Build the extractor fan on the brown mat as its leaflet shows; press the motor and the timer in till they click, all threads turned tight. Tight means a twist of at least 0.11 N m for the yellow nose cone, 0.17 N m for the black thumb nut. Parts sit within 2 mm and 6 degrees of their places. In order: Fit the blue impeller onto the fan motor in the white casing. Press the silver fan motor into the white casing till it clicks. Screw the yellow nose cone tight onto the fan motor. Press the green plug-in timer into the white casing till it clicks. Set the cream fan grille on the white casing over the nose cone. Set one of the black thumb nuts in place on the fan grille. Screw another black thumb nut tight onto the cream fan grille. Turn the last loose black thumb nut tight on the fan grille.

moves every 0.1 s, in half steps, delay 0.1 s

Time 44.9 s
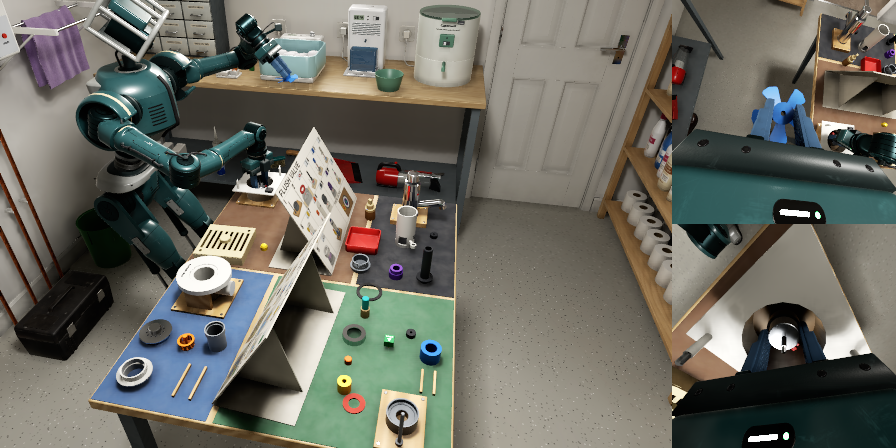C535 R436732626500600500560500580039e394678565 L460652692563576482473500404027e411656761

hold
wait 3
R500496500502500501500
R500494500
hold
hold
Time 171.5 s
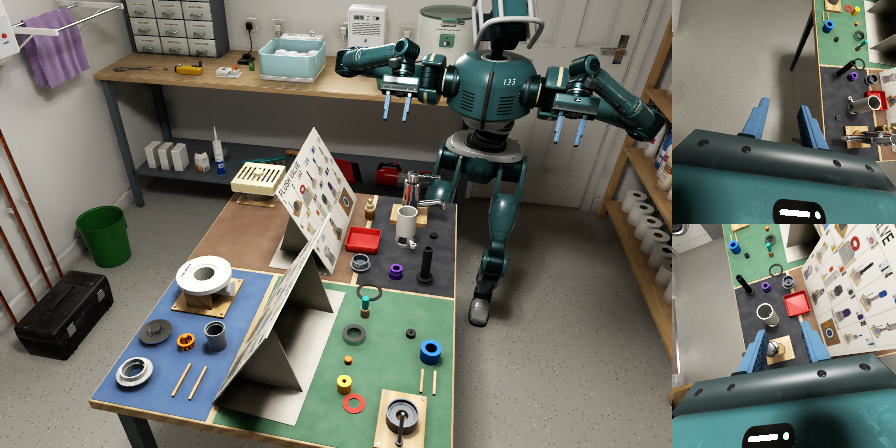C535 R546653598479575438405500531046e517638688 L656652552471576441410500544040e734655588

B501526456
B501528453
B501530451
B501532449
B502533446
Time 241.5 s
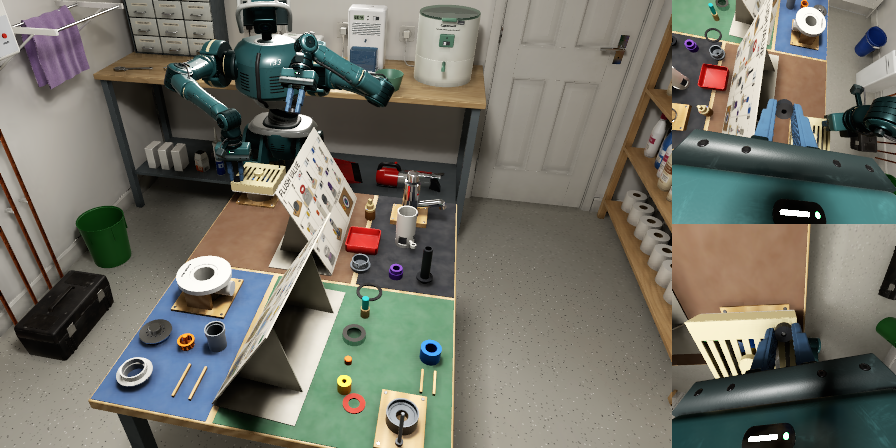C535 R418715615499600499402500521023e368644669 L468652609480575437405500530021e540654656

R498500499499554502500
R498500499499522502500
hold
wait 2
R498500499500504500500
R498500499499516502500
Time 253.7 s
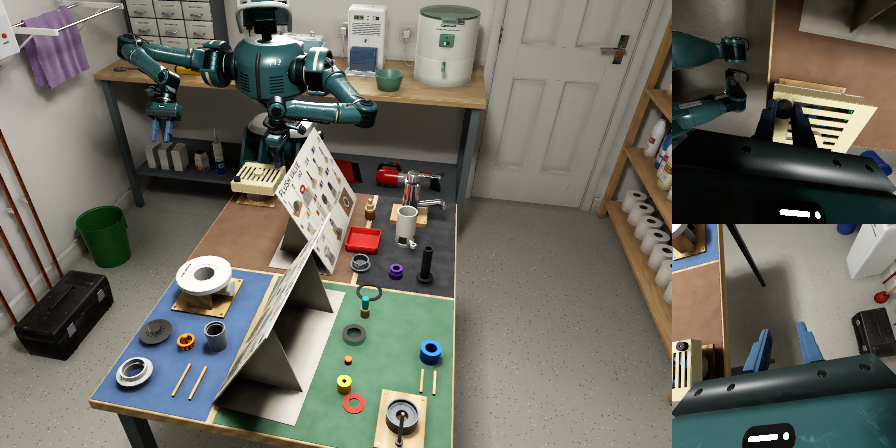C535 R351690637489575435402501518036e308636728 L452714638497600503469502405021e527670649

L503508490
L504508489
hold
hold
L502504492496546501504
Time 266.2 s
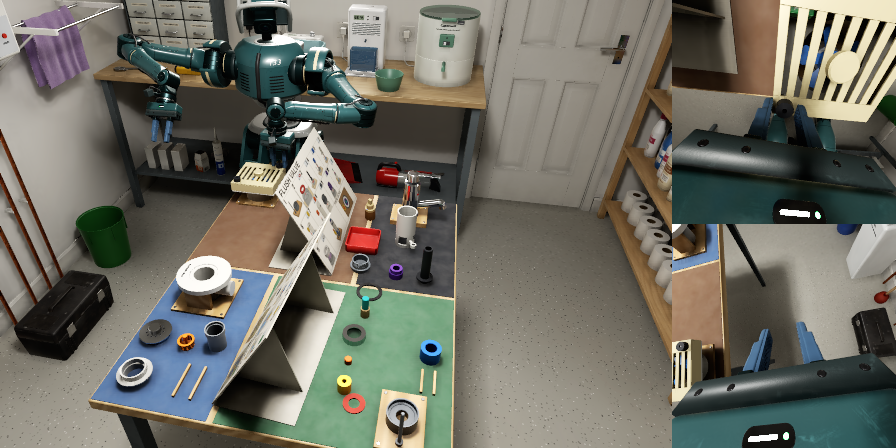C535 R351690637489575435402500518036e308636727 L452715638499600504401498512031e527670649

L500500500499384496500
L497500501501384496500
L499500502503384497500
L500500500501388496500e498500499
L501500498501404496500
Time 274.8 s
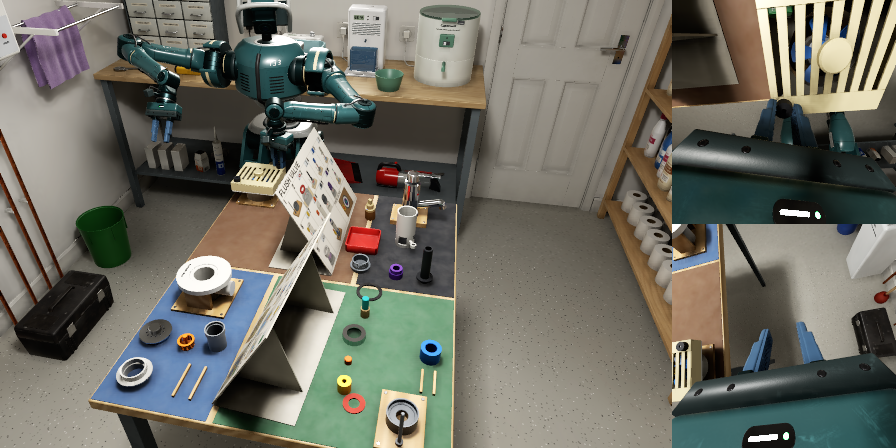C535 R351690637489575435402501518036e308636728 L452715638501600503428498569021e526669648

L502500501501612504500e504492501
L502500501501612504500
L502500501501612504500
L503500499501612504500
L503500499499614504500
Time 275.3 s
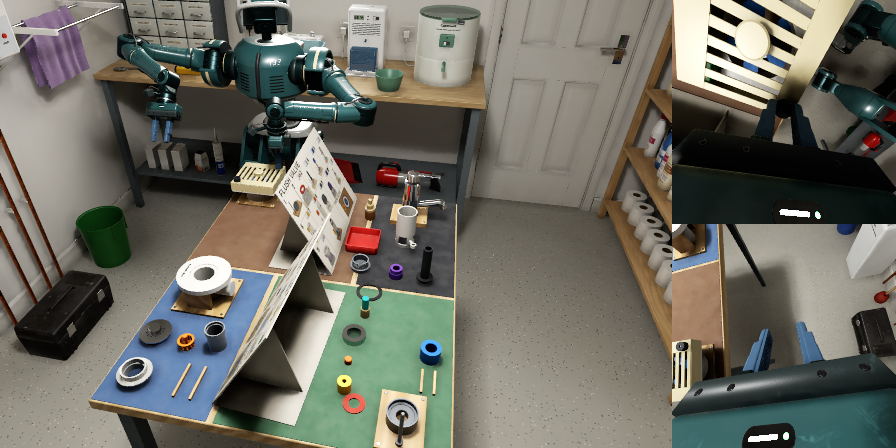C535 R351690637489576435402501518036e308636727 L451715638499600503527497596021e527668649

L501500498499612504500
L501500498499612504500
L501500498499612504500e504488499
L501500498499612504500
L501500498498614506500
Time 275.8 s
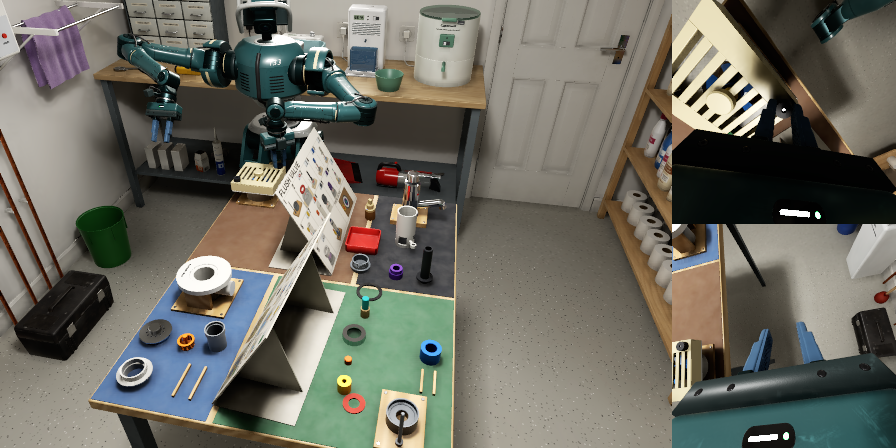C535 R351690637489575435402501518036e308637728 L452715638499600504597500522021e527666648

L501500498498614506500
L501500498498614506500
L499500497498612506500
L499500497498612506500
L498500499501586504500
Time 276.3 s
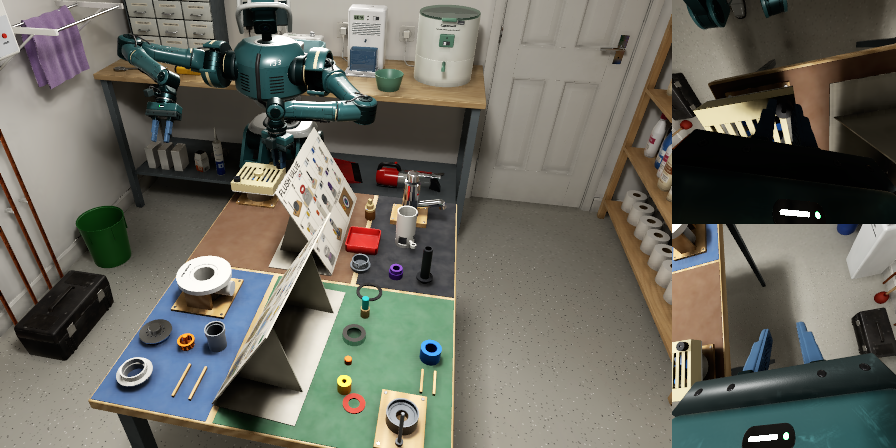C535 R351690637489575435402501518036e308637728 L452715638499600503565503424021e527666649

L498500499501540503500
hold
hold
L498500499499500502510
hold
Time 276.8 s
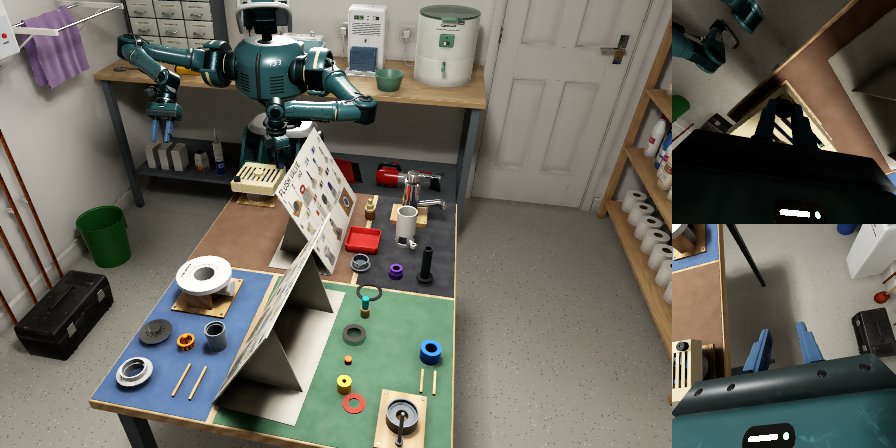C535 R351690637489575435402500518036e308637728 L452715638500600503541503409022e527666648

hold
hold
L500500500502492501500
L500500500503454499500
L502500501501412498500
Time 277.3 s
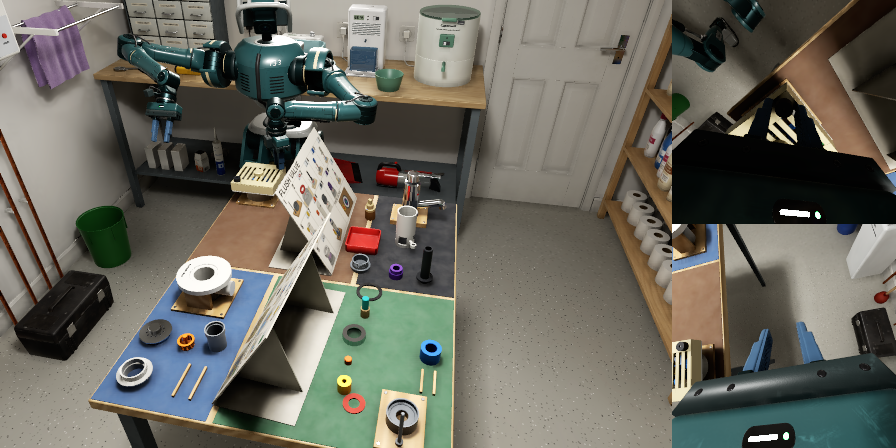C535 R351690637489575435402501518036e308637728 L452715638499600504547504412031e527667649

L500500500499396496500
L500500500499394496500e498498499
L500500500501392496500
L500500500501392498500
L500500500499392497500
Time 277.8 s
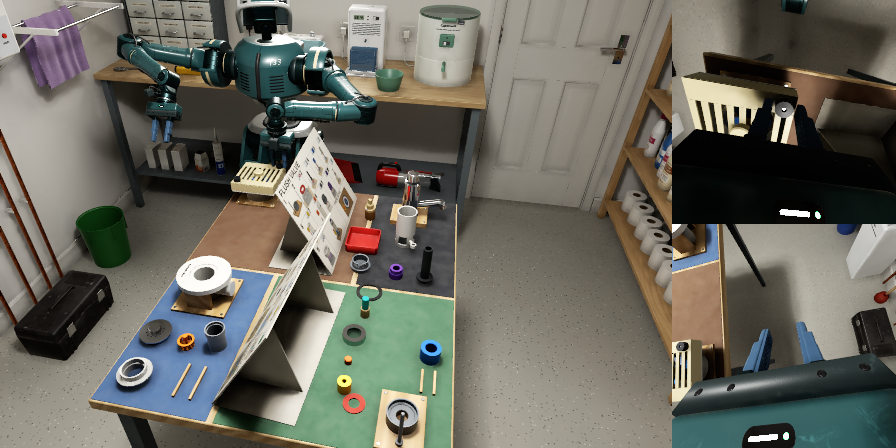C535 R351690637489576435402500518036e308636727 L452715638499600503600501492031e527667649

L502500501499392496500
L500500500501392496500e501496498
L500500500501392498500
L500500500501392498500
L500500500501392496500
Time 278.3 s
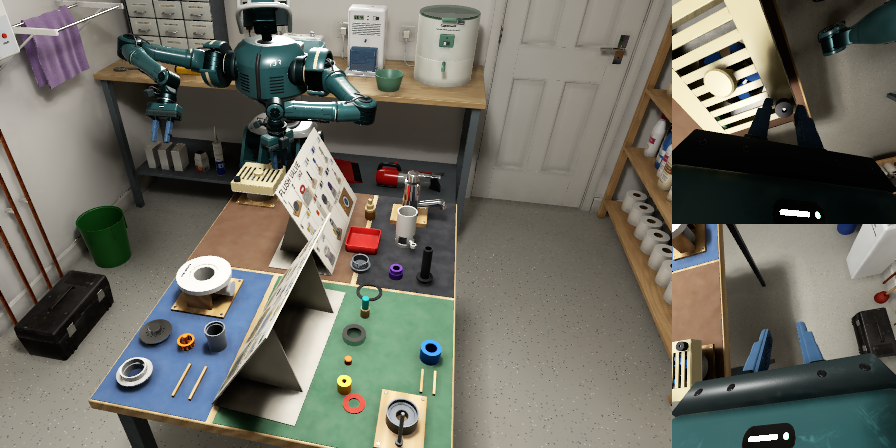C535 R351690637489575435402501518036e308637728 L452715638500600502558498582031e527667649

L500500500501392496500
L500500500499392496500
L500500500499392496500
L500500500501392496500
L500500500501392498500
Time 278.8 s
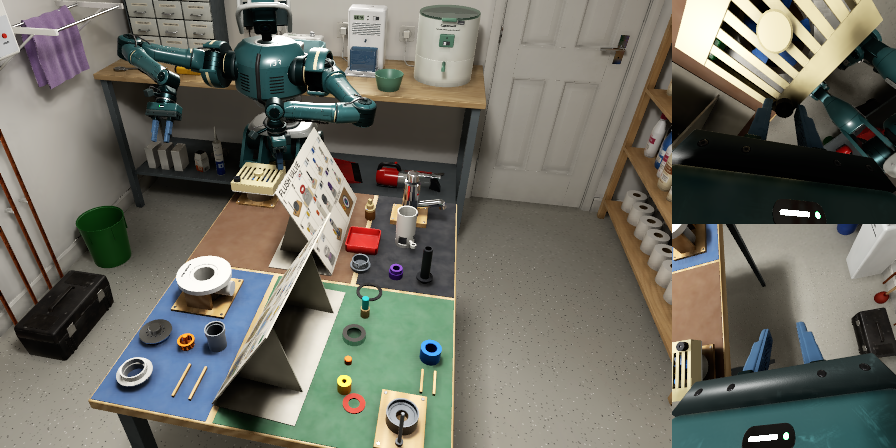C535 R351690637489575435402500518036e308637728 L452715638501600503459497591031e526669648

L500500500499396497500
L500500500499410496500
L500500500501428496485
L500500500501458498500
hold
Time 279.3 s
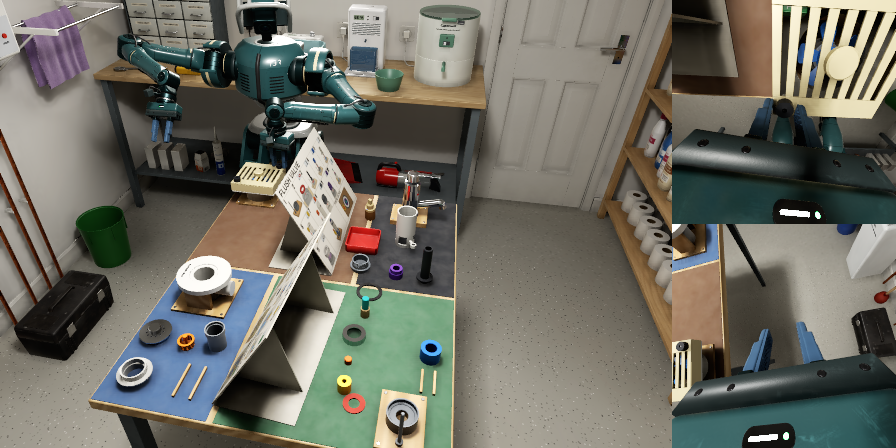C535 R351690637489575435402501518036e308637728 L452715638500600504405499531023e526670648

hold
L502500501500508500490
L502500501499548502490e500492500
L502500501499592504490
L500500500501610504500
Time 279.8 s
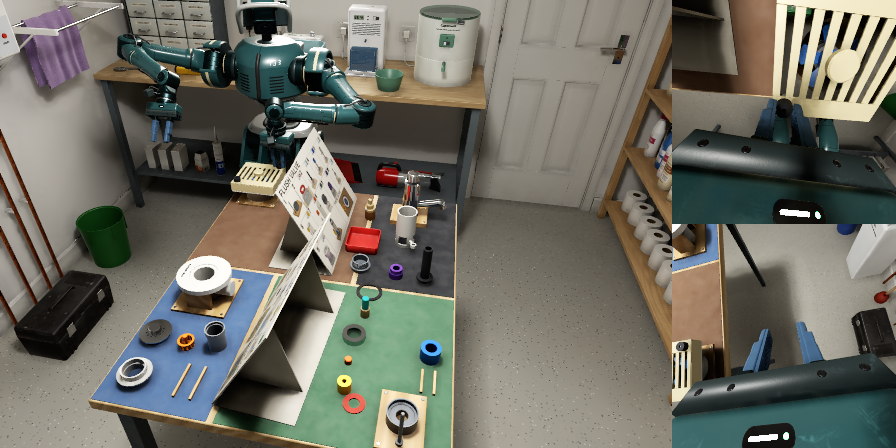C535 R351690637489575435402501518036e308636728 L452715638501600504414499552021e526669648

L500500500501614504500
L500500500501616504500
L500500500501612504500
L500500500501612504500
L500500500503612505500
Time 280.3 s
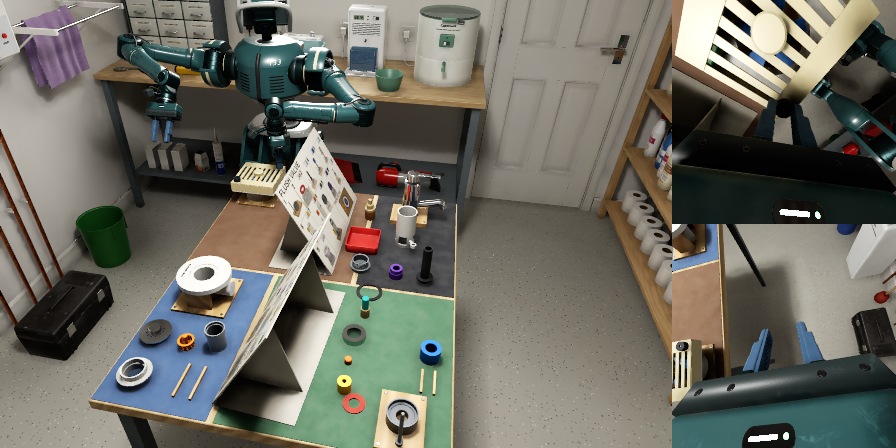C535 R351690637489576435402501518036e308636727 L452715638501600502505498600021e526669648

L500500500503614505500e504492501
L500500500501610504500
L500500500501594504500
L500500500501572503500
L500500500499542502500
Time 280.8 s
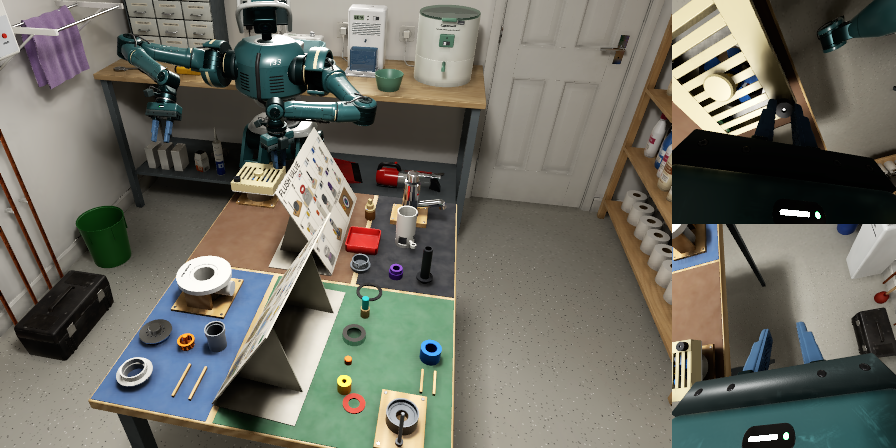C535 R351690637489575435402500518036e308636727 L452715638499600503586499551021e527667649

hold
hold
hold
L500500500500516500500
L500500500499530502500
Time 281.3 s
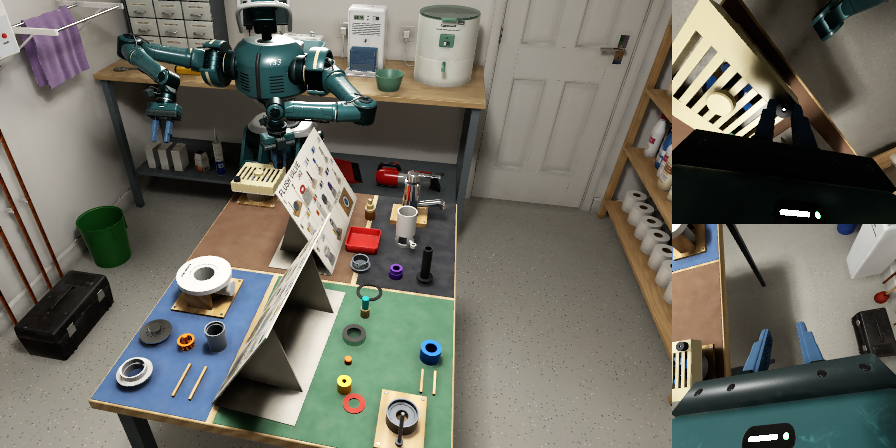C535 R351690637489575435402500518036e308636727 L452715638500600503592499539021e527667649

L500500500499536502500
L500500500499534502500
L500500500499520502500
hold
hold
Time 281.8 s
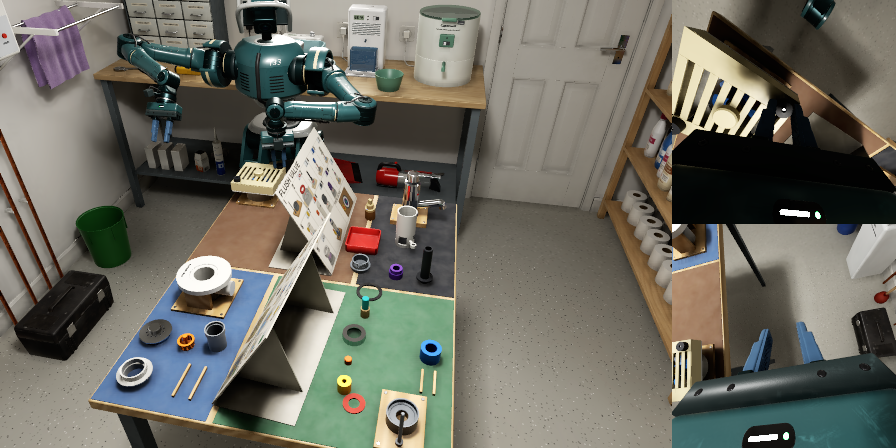C535 R351690637489575435402501518036e308636727 L452715638500600503599500514021e527667649

L500500500499528502500
L500500500499548502500
L500500500499534502500
hold
hold
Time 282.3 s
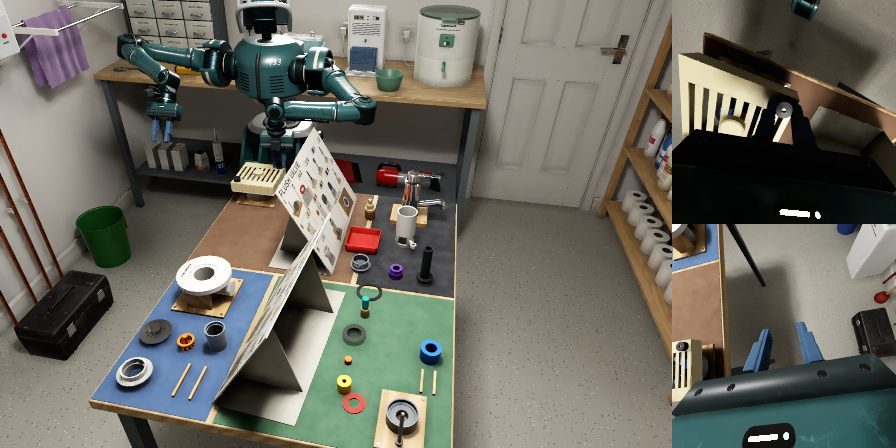C535 R351690637489575435402501518036e308636727 L452715638500600503600500490021e527667648

L500500500499526502500
L500500500501550504500
L500500500501536504500
L500500500499512502500
hold
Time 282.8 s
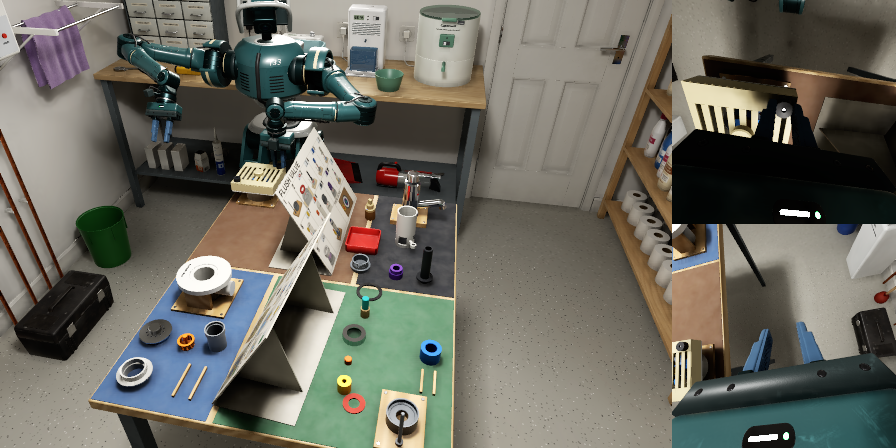C535 R351690637489575435402501518036e308636727 L452715638500600503594501466021e527667648

hold
L500500500499514502500
L500500500499528502500
L500500500499534502500
L500500500499532502500
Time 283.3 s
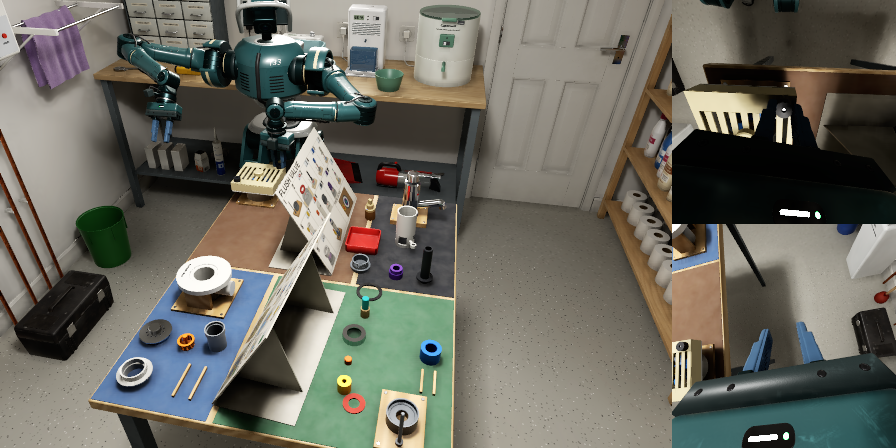C535 R351690637489575435402501518036e308636727 L452715638500600503588501453021e527667648

L500500500501520503500
hold
hold
L500500500499514502500
L500500500501530503500
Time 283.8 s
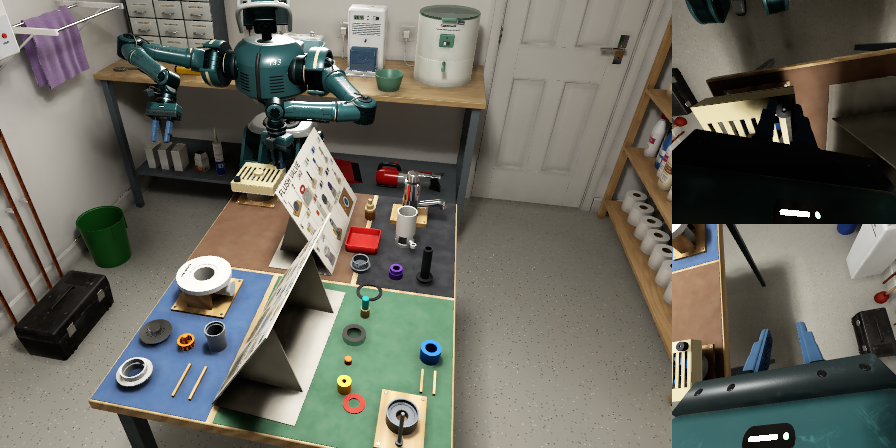C535 R351690637489575435402501518036e308636727 L452715638500600503581502442021e527667648

L500500500501534503500
L500500500501532503500
L500500500501520503500
hold
hold
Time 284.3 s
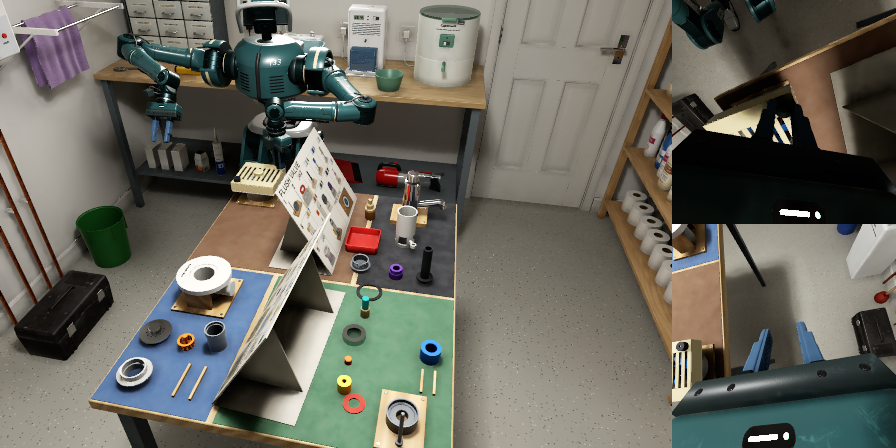C535 R351690637489575435402501518036e308636727 L452715638500600503564502423021e527667648

L500500500499500502510
Le502494501
hold
hold
L500500500502494501500
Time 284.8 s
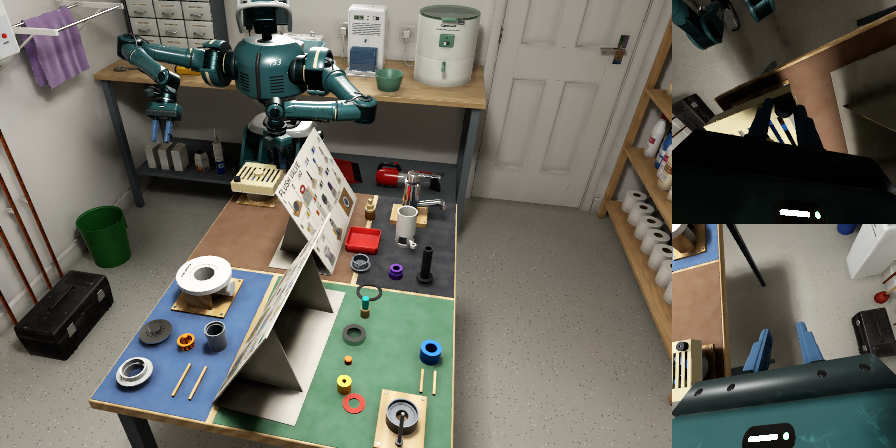C535 R351690637489575435402501518036e308636727 L452715638500600503564502423031e527666648

L500498500500462500500
L500498500501428498500
L500500500501414498500
L500500500501410498500
L500500500499410496500
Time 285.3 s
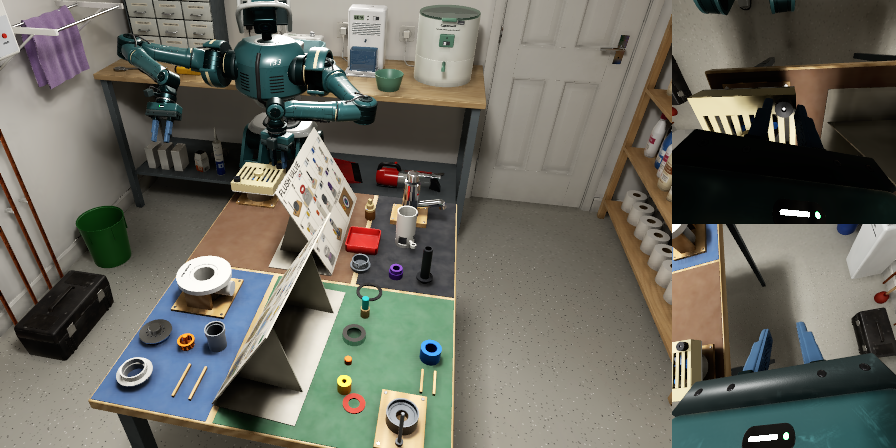C535 R351690637489575435402500518036e308636727 L452715638499600503594502467031e527667649

L500500500499412496500
L500500500501420498500
L500500500500434500486e502496501
L500500500500460500500
L500500500
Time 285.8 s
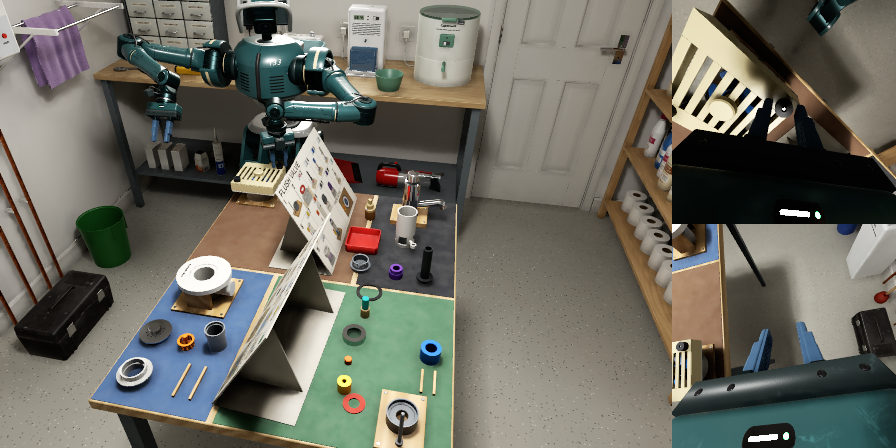C535 R351690637489575435402500518036e308636727 L452715638500600502592499538024e527667649

L500500500500498500500
L500500500500502500490
L500500500500512500490
L500500500500522500490
L500500500500528500500
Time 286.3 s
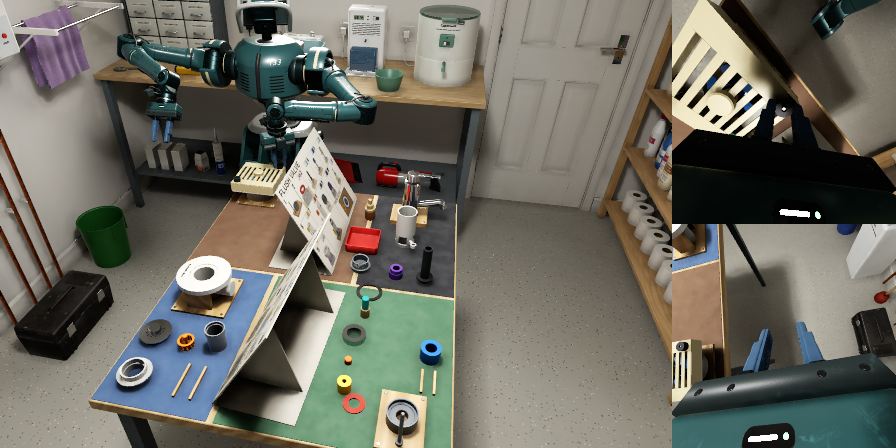C535 R351690637489575435402500518036e308636727 L452715638500600503594499535022e527667648

L500500500500528500500
L500500500499526502500
L500500500499528502500
L500500500499528502500
L500500500499526502500
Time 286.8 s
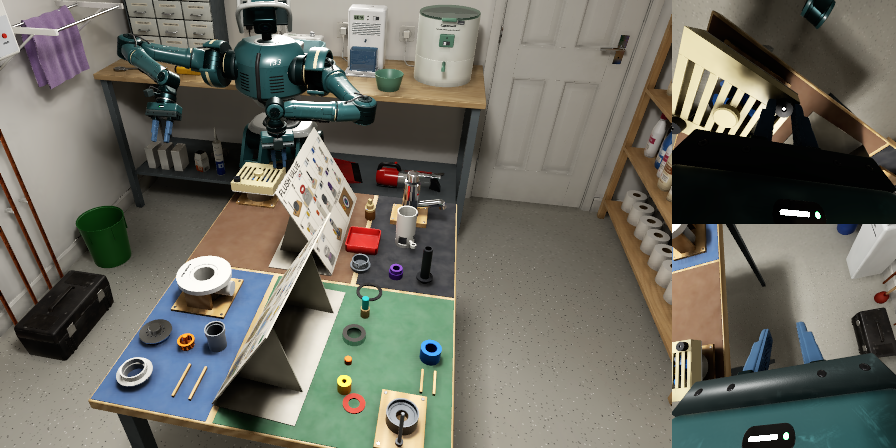C535 R351690637489575435402501518036e308636727 L452715638500600502600500509022e527667648

L500500500501526503500
L500500500501528503500
L500500500499528502500
L500500500499526502500
L500500500501526503500
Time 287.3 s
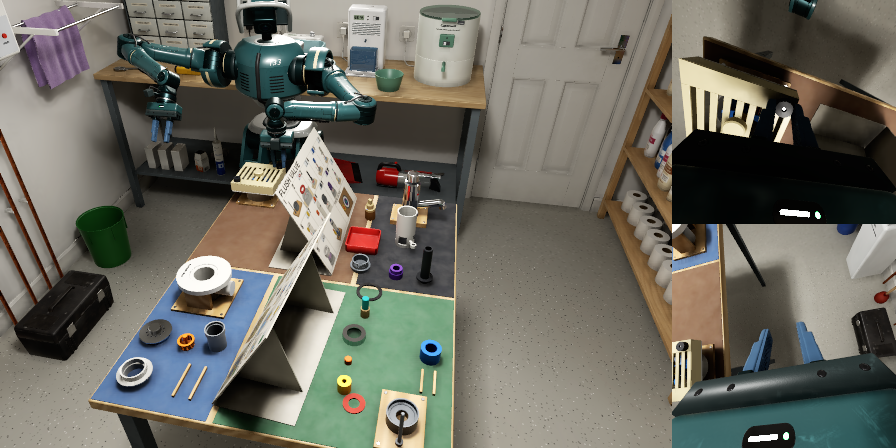C535 R351690637489575435402501518036e308636727 L452715638500600502599500483022e527667648

L500500500501526503500
L500500500501528503500
L500500500501528503500
L500500500501526503500
L500500500501526503500
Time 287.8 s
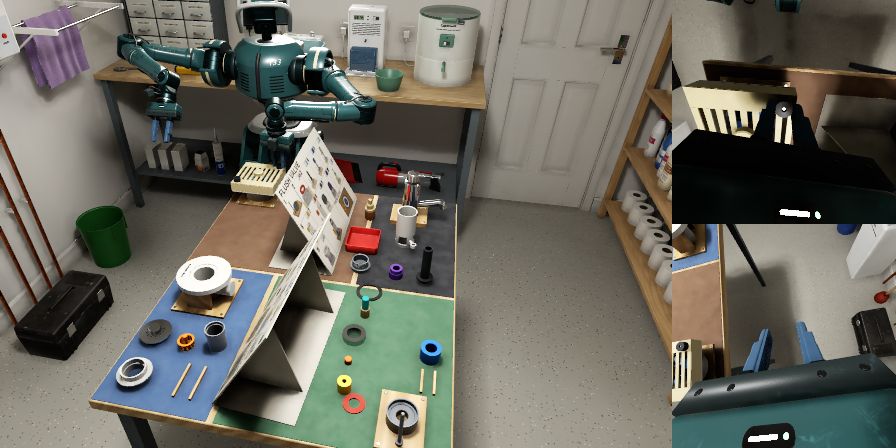C535 R351690637489575435402501518036e308636727 L452715638500600503591501458022e527667648

L500500500501526503500
L500500500501528503500
L500500500501528503500
L502500501501526503500
L502500501501526503500
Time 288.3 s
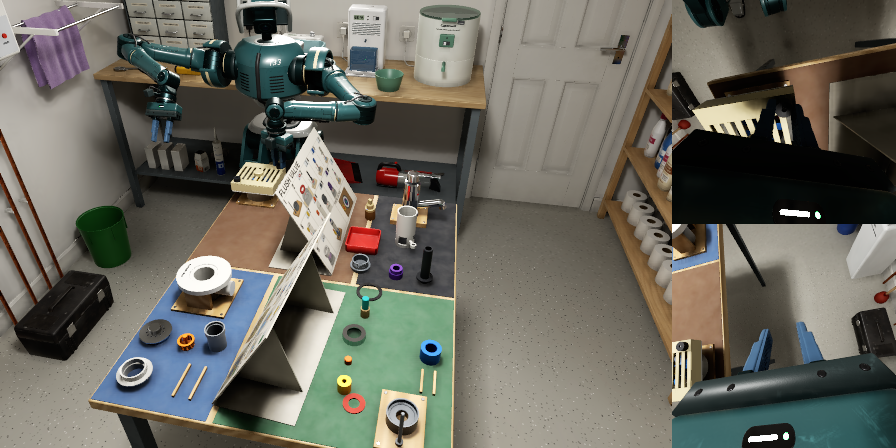C535 R351690637489575435402501518036e308636727 L452715638500600503577502436022e527666648

L502500501501526503500
L502500501501528503500
L502500501502528501500
L502500501502526501500
L502500501502526501500
